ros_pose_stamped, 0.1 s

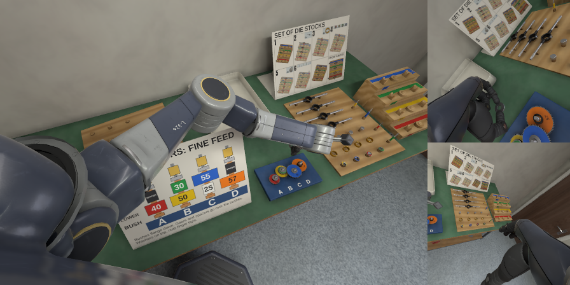R 432 -402 451, 0 0 -100, 100 0 0, 96, tips 15 -12 123, 21 106 124, 4 106 125, -13 107 122, -28 104 102. L 591 -63 105, 0 1 -100, -93 -37 0, 7, tips 17 -31 106, 18 -62 109, 6 -45 63, -10 -43 56, -22 -42 51. Base. Head 24 56. Camera 100 26 739, 52 23 -83, 40 -92 0
right_pose: {position: {x: 0.4320, y: -0.4024, z: 0.4505}, orientation: {x: -0.708, y: -0.707, z: 0.000, w: 0.001}}
right_gripper: {position: 0.0960}
right_thumb: {thumb_x: 0.0149, thumb_y: -0.0120, thumb_z: 0.1231}
right_index: {index_x: 0.0211, index_y: 0.1056, index_z: 0.1242}
right_middle: {middle_x: 0.0039, middle_y: 0.1063, middle_z: 0.1253}
right_ring: {ring_x: -0.0125, ring_y: 0.1067, ring_z: 0.1216}
right_little: {little_x: -0.0281, little_y: 0.1044, little_z: 0.1022}
left_pose: {position: {x: 0.5906, y: -0.0627, z: 0.1049}, orientation: {x: -0.828, y: 0.561, z: 0.003, w: 0.002}}
left_gripper: {position: 0.0073}
left_thumb: {thumb_x: 0.0169, thumb_y: -0.0311, thumb_z: 0.1064}
left_index: {index_x: 0.0184, index_y: -0.0621, index_z: 0.1089}
left_middle: {middle_x: 0.0061, middle_y: -0.0447, middle_z: 0.0631}
left_ring: {ring_x: -0.0099, ring_y: -0.0433, ring_z: 0.0558}
left_little: {little_x: -0.0219, little_y: -0.0416, little_z: 0.0514}
base: {forward: 0.0000, left: 0.0000, turn_left: 0.000}
head: {pan: 0.411, tilt: 0.970}

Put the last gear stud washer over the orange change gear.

right_pose: {position: {x: 0.4320, y: -0.4021, z: 0.4506}, orientation: {x: -0.708, y: -0.707, z: 0.001, w: 0.001}}
left_pose: {position: {x: 0.5822, y: -0.0972, z: 0.0914}, orientation: {x: -0.789, y: 0.614, z: 0.002, w: 0.001}}
left_gripper: {position: 0.0000}
left_thumb: {thumb_x: 0.0172, thumb_y: -0.0341, thumb_z: 0.1041}
left_index: {index_x: 0.0190, index_y: -0.0565, index_z: 0.1059}
left_middle: {middle_x: 0.0062, middle_y: -0.0448, middle_z: 0.0630}
left_ring: {ring_x: -0.0101, ring_y: -0.0427, ring_z: 0.0560}
left_little: {little_x: -0.0215, little_y: -0.0416, little_z: 0.0514}
